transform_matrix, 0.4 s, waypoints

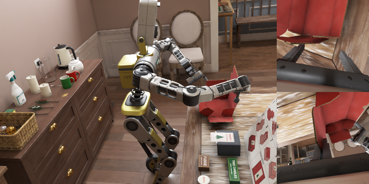R 570 -48 171, -6 73 -68, -100 0 9, 3. L 374 188 65, 53 -35 -77, -82 0 -57, 100. Base. Camera 396 -1500 996, -25 85 -47, 97 20 -15
right matrix: -0.063 -0.996 -0.062 0.570 -0.680 -0.003 0.734 -0.048 -0.731 0.088 -0.677 0.171; gripper: 0.003
left matrix: -0.196 -0.823 0.532 0.374 -0.938 -0.002 -0.348 0.188 0.287 -0.567 -0.772 0.065; gripper: 0.100
base: 0.000 0.000 0.000

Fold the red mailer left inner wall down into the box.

right matrix: -0.066 -0.996 -0.052 0.570 -0.678 0.007 0.735 -0.047 -0.732 0.084 -0.676 0.171; gripper: 0.000
left matrix: -0.149 -0.907 0.393 0.414 -0.939 0.005 -0.344 0.149 0.310 -0.420 -0.853 0.078
